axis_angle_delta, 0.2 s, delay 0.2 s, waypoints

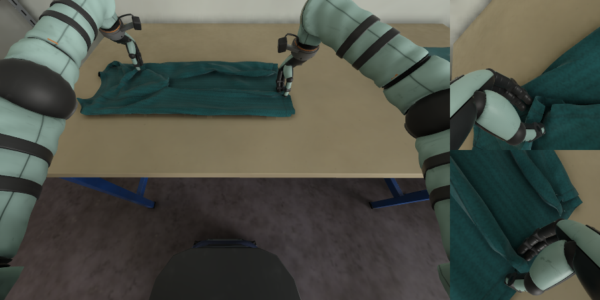R 661 -189 25, -47 -4 -88, 88 7 -47, 30, tips 13 18 104, 17 61 105, 3 60 105. L 782 307 36, -23 -5 -97, -94 -25 24, 29, tips 13 -18 104, 18 -61 105, 3 -60 105. Base. Head 0 40. Camera 259 0 359, 49 0 -87, 0 -100 0

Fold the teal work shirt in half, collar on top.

right position: 0.2 0.0 0.9; rotation: -0.09 -0.99 -0.09 0.4; gripper: 2.8; thumb: 0.0 0.1 0.0; index: 0.0 -0.1 0.1; middle: 0.0 0.0 0.0
left position: -0.1 0.0 0.9; rotation: 0.04 -0.98 -0.19 2.6; gripper: 3.0; thumb: 0.0 0.0 0.0; index: 0.0 0.0 0.0; middle: 0.0 0.0 0.0
base: -0.1 -0.1 0.0
